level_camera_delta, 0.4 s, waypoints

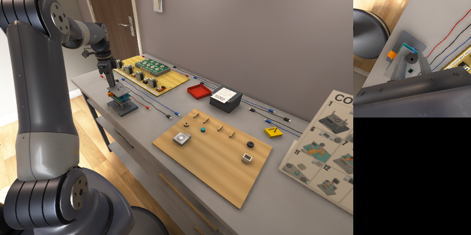R -316 398 696, 0 100 0, -14 0 99, 31. Base. Camera 522, 0 67 74, 100 0 0

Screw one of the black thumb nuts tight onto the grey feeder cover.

R500500500501397500500 B500500500
